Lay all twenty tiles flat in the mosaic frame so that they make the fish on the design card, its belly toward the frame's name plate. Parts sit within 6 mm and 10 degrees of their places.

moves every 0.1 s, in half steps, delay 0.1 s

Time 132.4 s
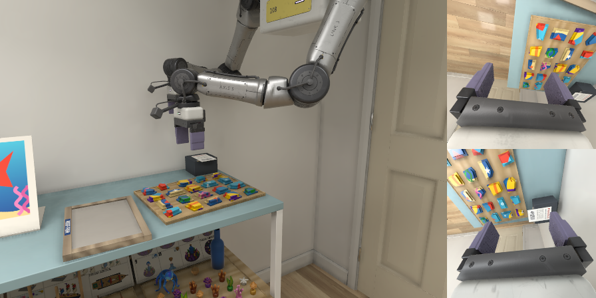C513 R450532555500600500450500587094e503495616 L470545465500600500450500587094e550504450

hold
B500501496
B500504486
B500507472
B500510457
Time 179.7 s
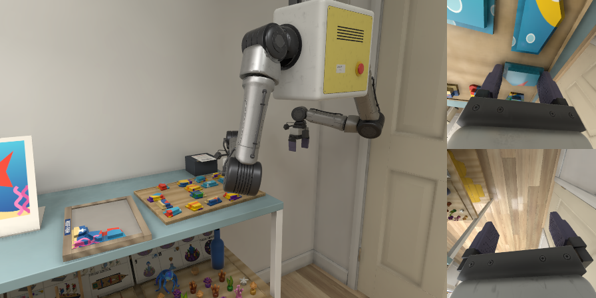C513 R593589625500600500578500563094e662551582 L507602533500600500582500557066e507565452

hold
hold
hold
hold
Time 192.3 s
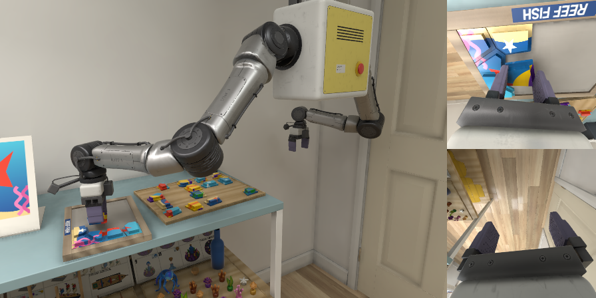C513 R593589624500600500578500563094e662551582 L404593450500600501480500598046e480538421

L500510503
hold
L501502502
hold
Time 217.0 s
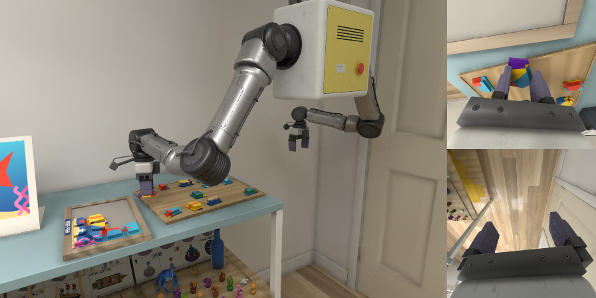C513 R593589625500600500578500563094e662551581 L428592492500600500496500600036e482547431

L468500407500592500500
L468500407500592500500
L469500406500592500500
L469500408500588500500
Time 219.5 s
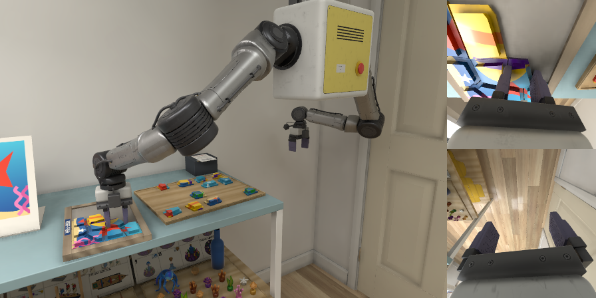C513 R593589625500600500578500563094e662551581 L415600453500600500594500534036e476522409

hold
hold
L500500500500500500510
L500500500500500500504
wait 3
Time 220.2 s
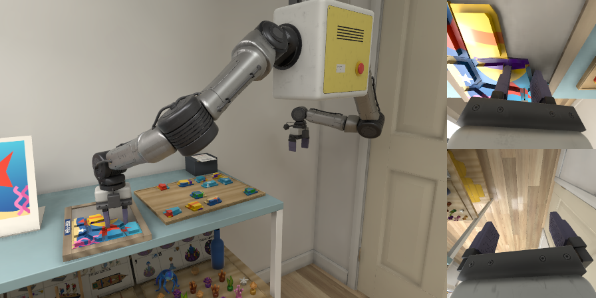C513 R593589625500600500578500563094e662551581 L415600453500600500594500534041e476522409

hold
L500500500
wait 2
L500476500
L504456502500496500500
L514462509500476500500
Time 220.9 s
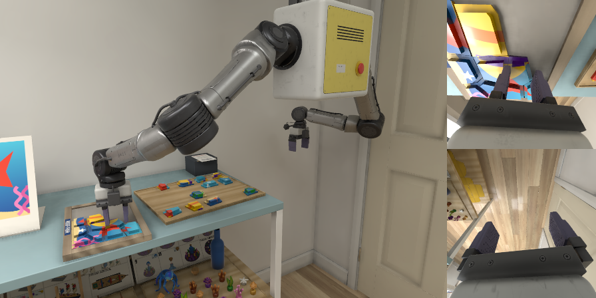C513 R593589625500600500578500563094e662551581 L415598453500600500594500534040e476521408

L530484517500452500503
L546498525500430500500
L553498530500416500500
L555498534502410499500
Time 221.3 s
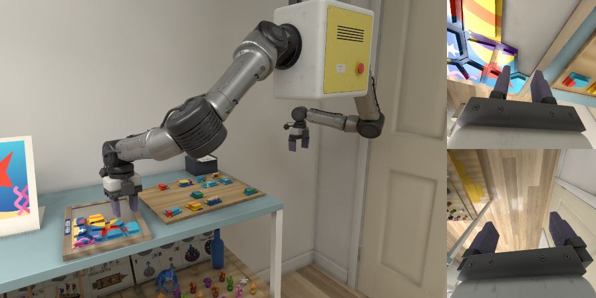C513 R593589625500600500578500563094e662551581 L423593457500600500573500568040e481523406

L555500534502408499500
L557502532500408500500e561566522
L557502532500408500500
L555502534500410500500
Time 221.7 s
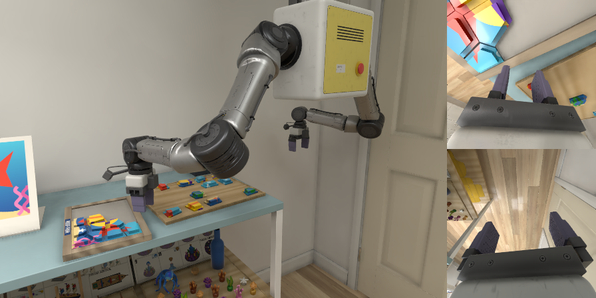C513 R593589624500600500578500563094e662551582 L434593465500600500513500599043e493535409

L554502532500410500500
L555502534500410500500
L554502532500412500500
L545504526500428500500
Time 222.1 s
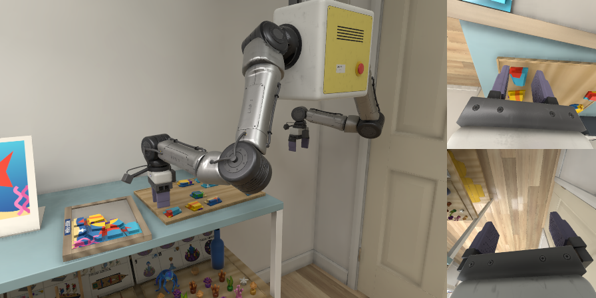C513 R593589624500600500578500563094e662551582 L446593472500600500448500586043e507549418

L532506519500448500500
L514510509500472500500
L504514502
L500514500
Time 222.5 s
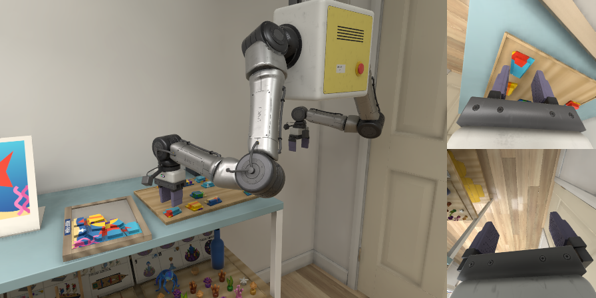C513 R593589625500600500578500563094e662551582 L452595475499600500423500564043e517557426

L500510500
L500506500
hold
hold
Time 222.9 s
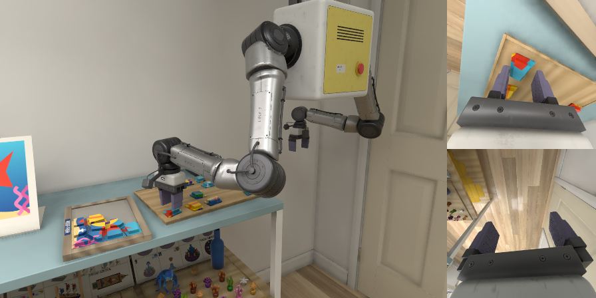C513 R593589625500600500578500563094e662551582 L452597475500600500424500564043e517557427

hold
L500512500
L499524498
L500524500
L500518500
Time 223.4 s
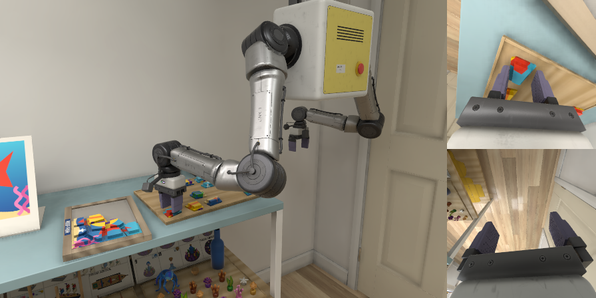C513 R593589625500600500578500563094e662551582 L452599475500600500424500564043e518557427

L500510500
hold
hold
L500500500500500500482
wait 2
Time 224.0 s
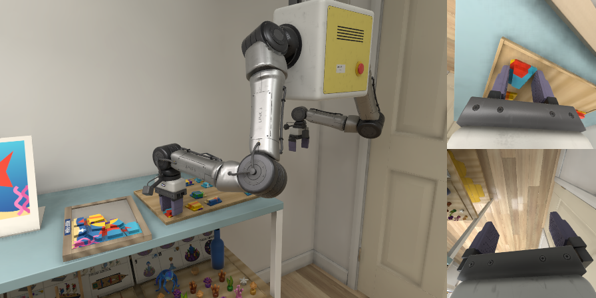C513 R593589625500600500578500563094e662551582 L452602475500600500424500565043e518557427

hold
hold
hold
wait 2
L500476500
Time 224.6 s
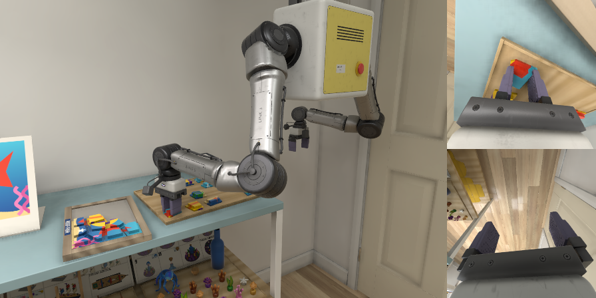C513 R593589625500600500578500563094e662551582 L452602475500600500424500565029e518557427

L497454500500504500500
L485456494500522500500
L469472486499544498500
L457484480499566498500
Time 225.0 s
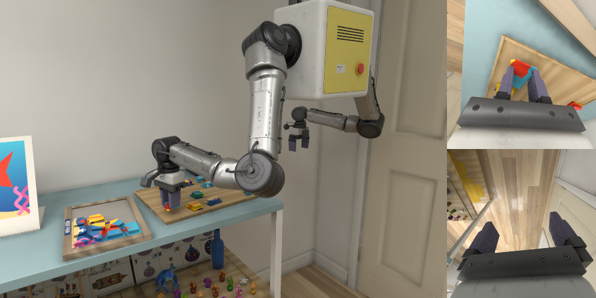C513 R593589625500600500578500563094e662551582 L451595475499600500428499570029e515556425

L449490476500578500500
L446494475500584500500
L446496475500584500500
L446498475502584499500
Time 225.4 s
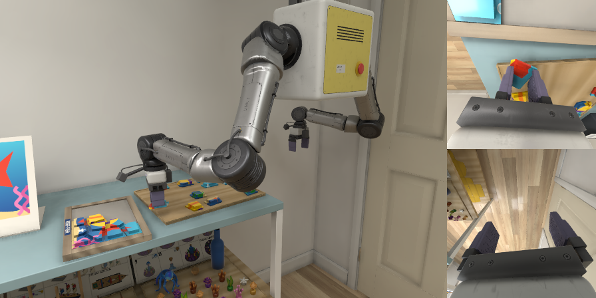C513 R593589624500600500578500563094e662551582 L441592470500600500476500597029e501546415

L445498476502586499500
L445500476500586500500
L446502475498582501500
L457504480500566500500
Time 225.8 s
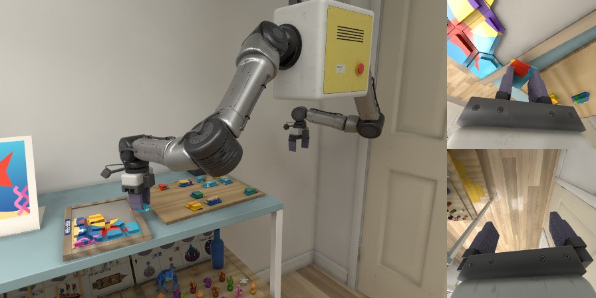C513 R593589624500600500578500563094e662551582 L429592465500600500538500592029e487533409

L469504486500548500500
L485510494501526502500
L496514498
L503514500500500500500
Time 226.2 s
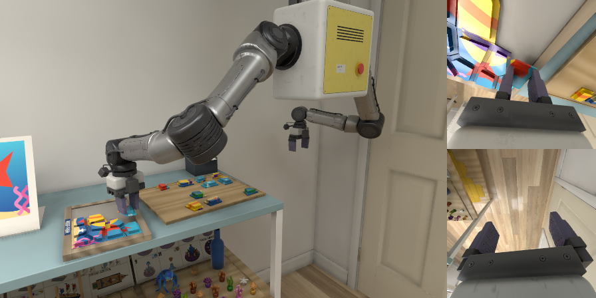C513 R593589624500600500578500563094e662551582 L422593461500600500569500573029e481527409

L501510502
L498506501
hold
hold
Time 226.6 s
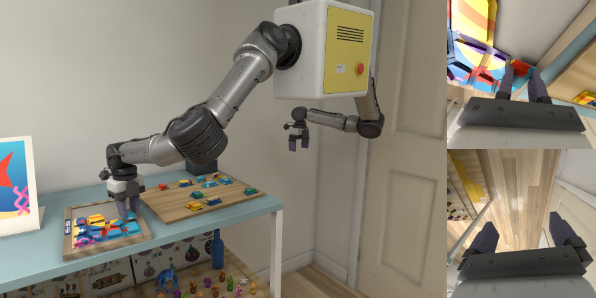C513 R593589625500600500578500563094e662551582 L422596461500600500570500572029e481528409

hold
L500502500
L502506499
L500510497
L499512498
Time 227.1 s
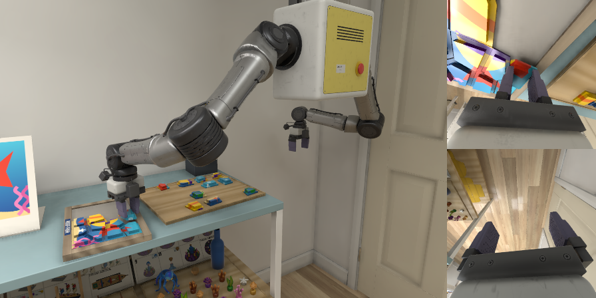C513 R593589625500600500578500563094e662551582 L422597461500600500569500572029e481528409

L500510500
L501508502
L500508500
L500508497
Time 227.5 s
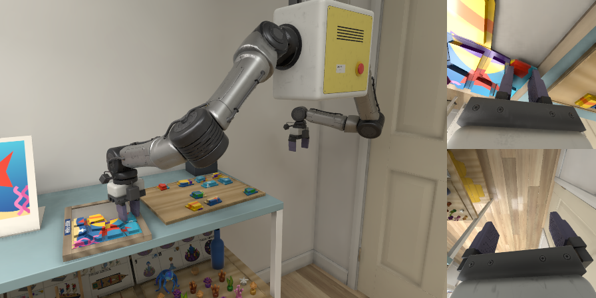C513 R593589625500600500578500563094e662551582 L422599461500600500569500572029e481529410

L502508496
hold
L502502499
hold
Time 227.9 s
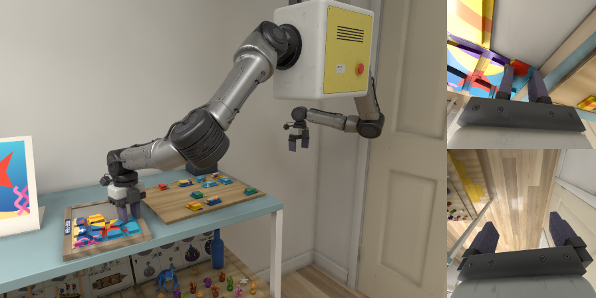C513 R593589625500600500578500563094e662551582 L422600460500600500569500572029e482530410

hold
hold
hold
hold
L502502499
hold
hold
L502502499500500500510
L502502499500500500504
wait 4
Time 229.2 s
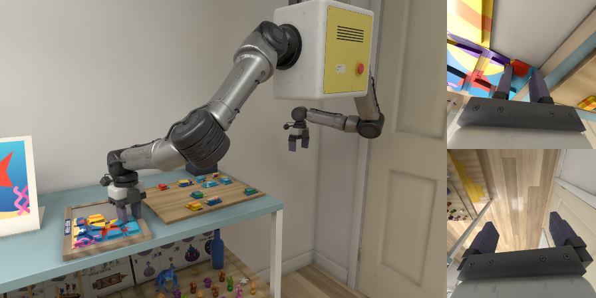C513 R593589625500600500578500563094e662551582 L422601460500600500569500572033e482530410

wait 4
L498500501
hold
hold
hold
L500476500
L505454504
L528460514500502500500
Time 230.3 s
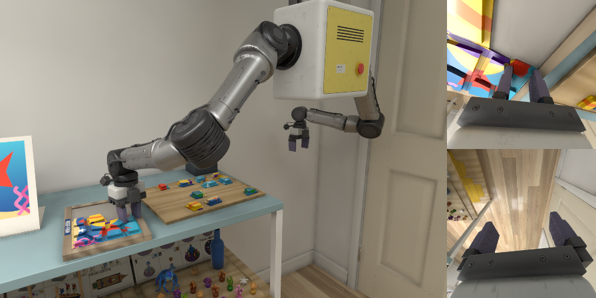C513 R593589625500600500578500563094e662551582 L422599461500600500569500572033e482529409

L557480530500504500514
L585494544499504498500
L601498552
L606500555500504500500
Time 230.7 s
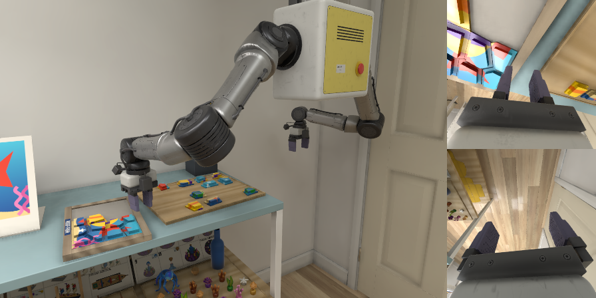C513 R593589624500600500578500563094e662551582 L431593465500600500571500571034e486528406

L608500557
L609502556502504499500
L602502553502504499500
L584504542500504500500
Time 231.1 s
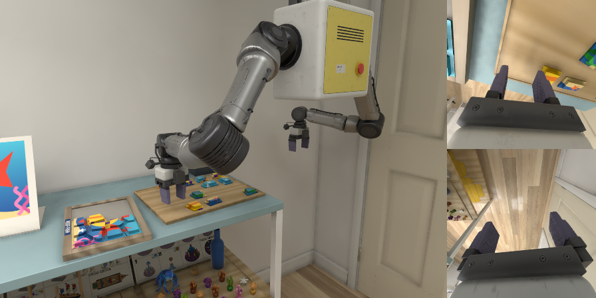C513 R593589625500600500578500563094e662551582 L456593479500600500573500569047e493533407

L561506532
L530510517
L509514506
L500514500
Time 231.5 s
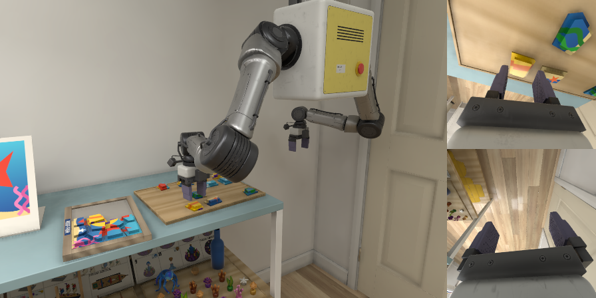C513 R593589625500600500578500563094e662551582 L470594486499600500574501567047e497538409

L502512499
L500506500
hold
hold
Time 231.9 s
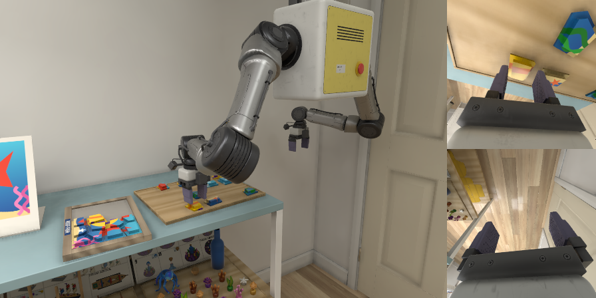C513 R593589625500600500578500563094e662551582 L470597486500600500574500568047e498539410

hold
L500512500
L499524498
L499526498
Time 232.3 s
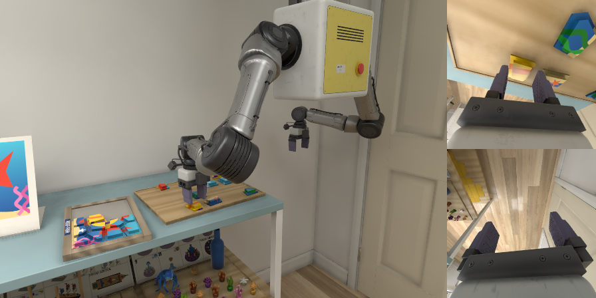C513 R593589624500600500578500563094e662551582 L470598486500600500574500567047e498539410

L500518500
L500510500
hold
hold
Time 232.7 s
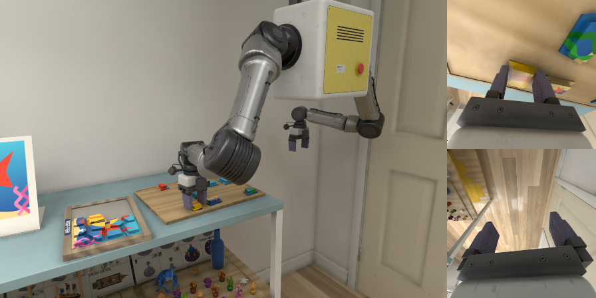C513 R593589624500600500578500563094e662551582 L470602486500600500574500567047e499540411

L500498500500502500483
hold
hold
hold
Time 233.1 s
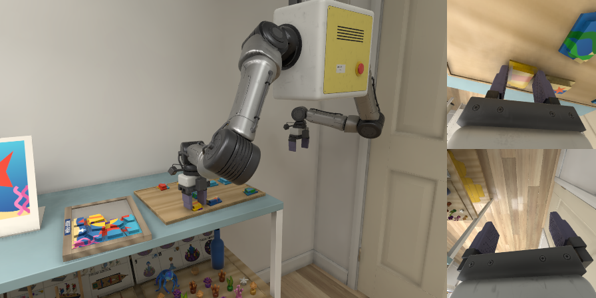C513 R593589625500600500578500563094e662551582 L470602486499600500574500567047e499540411

hold
hold
hold
hold
L500476500
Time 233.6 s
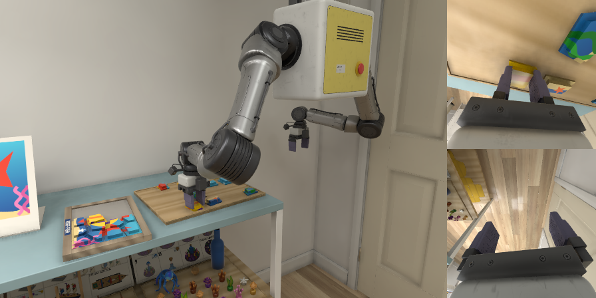C513 R593589625500600500578500563094e662551582 L470602486499600500574500567034e499540411

L496454498
L471456492
L442470483499502498500
L415482476499504498500
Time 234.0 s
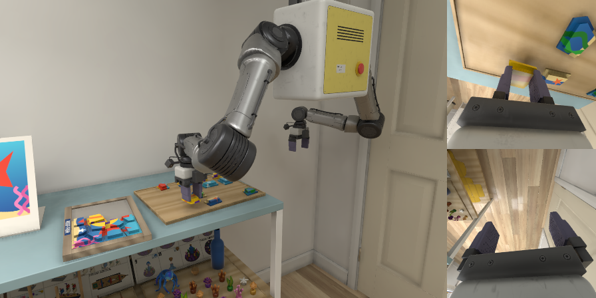C513 R593589624500600500578500563094e662551582 L466594484500600500575500567034e496537409

L394490472500506500500
L384496469501506502500
L384498469501506502500
L386498468500506500500
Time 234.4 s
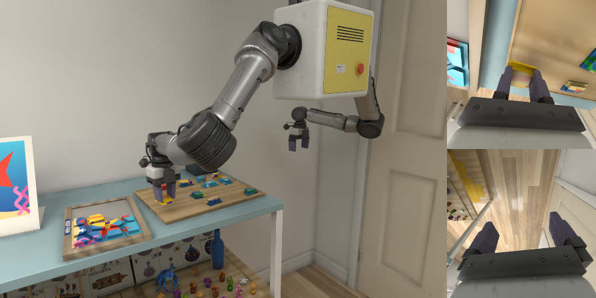C513 R593589624500600500578500563094e662551582 L443592478500600500577500563034e485531409

L386498468
L386500468498504501500
L392502469498506501500
L411504474
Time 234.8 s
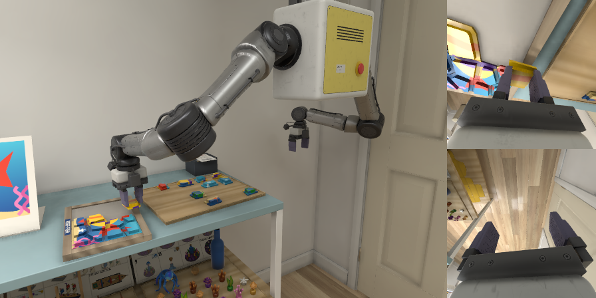C513 R593589624500600500578500563094e662551582 L422592472501600500579500561034e475526413

L437506482501504502500
L468512491
L490516497
L500516500
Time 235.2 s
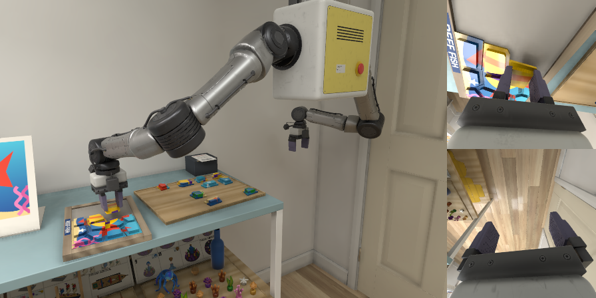C513 R593589624500600500578500563094e662551582 L407593467500600501581500559034e469525418

L503512500
hold
hold
hold
L500502500
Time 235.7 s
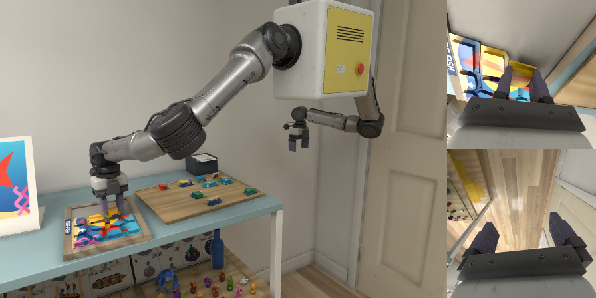C513 R593589625500600500578500563094e662551582 L408596467500600500581500558034e469527418

L500508500
L500510500
L500510500
L500510500
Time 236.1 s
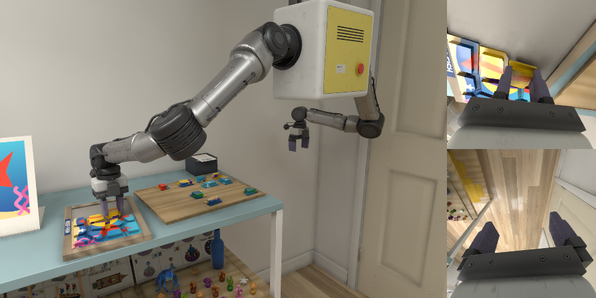C513 R593589625500600500578500563094e662551582 L408597467500600500581500558034e469527419

L500510500
L500510500
L499510496
L500508493
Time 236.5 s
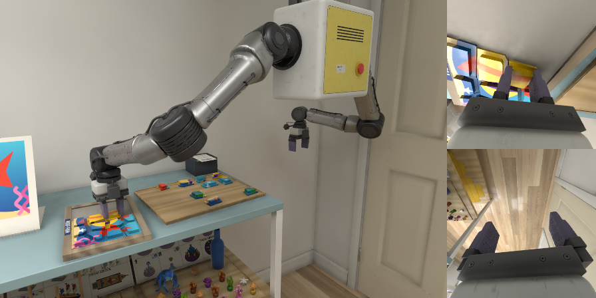C513 R593589625500600500578500563094e662551582 L407600467500600500581500559034e469528420

hold
L500502497
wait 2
L502502499499500498510
L502502499499500498504
L502502499500500500500
